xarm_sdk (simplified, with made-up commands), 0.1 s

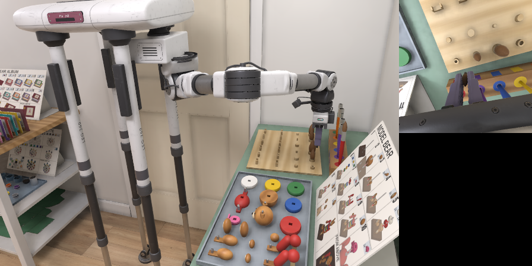R 724 69 110, 0 1 -100, 1 100 1, 10. Base. Camera 685 -1002 615, -33 85 -41, 94 33 -6
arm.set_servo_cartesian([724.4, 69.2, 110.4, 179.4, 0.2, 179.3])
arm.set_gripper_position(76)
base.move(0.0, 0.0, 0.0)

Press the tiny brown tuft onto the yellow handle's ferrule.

arm.set_servo_cartesian([736.1, 99.6, 152.4, 179.4, 0.2, 179.3])
arm.set_gripper_position(0)
base.move(0.1, 0.0, 0.0)
